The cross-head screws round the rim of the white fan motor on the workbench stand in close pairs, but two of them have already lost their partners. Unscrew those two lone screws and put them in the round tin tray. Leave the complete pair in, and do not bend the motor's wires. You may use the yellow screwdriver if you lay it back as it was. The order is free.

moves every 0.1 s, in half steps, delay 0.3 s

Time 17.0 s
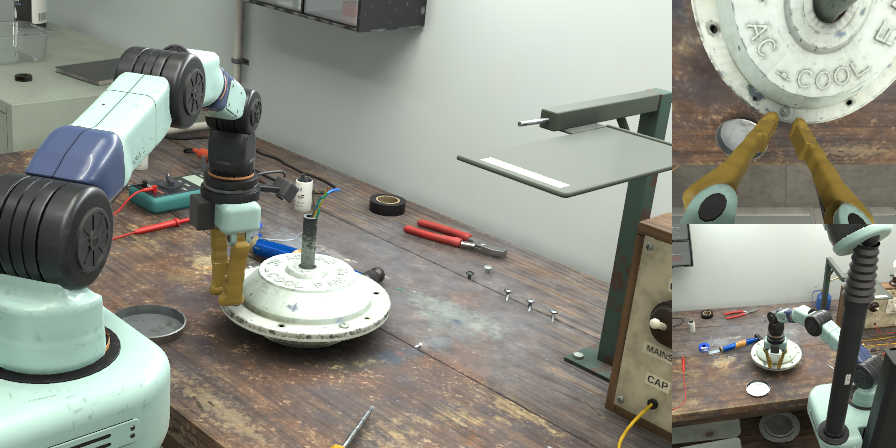C521 R478638539500600500543500410017e464562493

R500508500
R500506500
R500506500
R500508500
R500508500
R500506500
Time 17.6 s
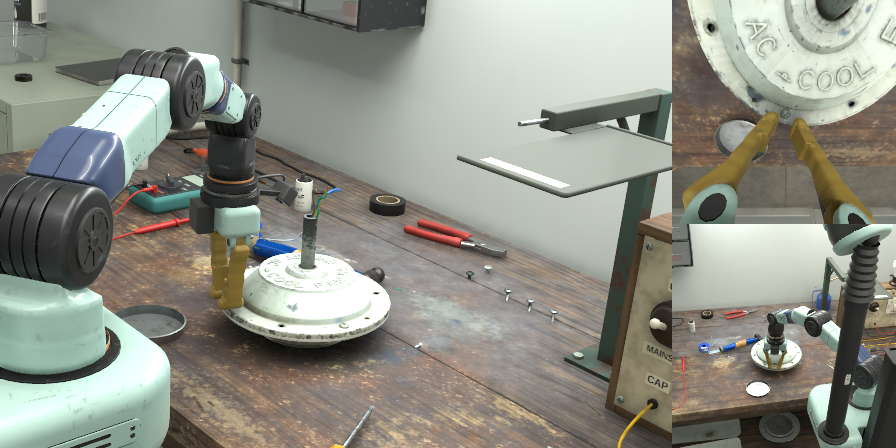C521 R478639539500600500543500410017e464563493

R500500500
hold
hold
hold
hold
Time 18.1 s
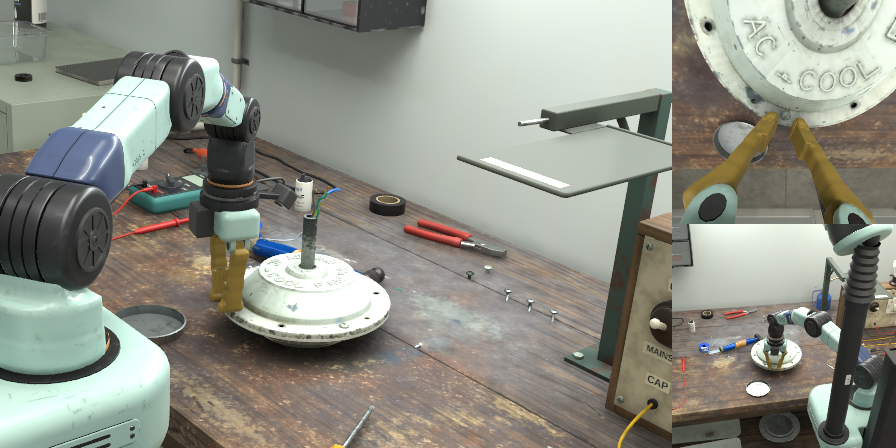C521 R478640539500600500543500410017e464564493

hold
R504496503500514500484
R507492505500528500500
R505492505500534500500
R501496504500532500500
R500500502500530500500
R500502502500528500500
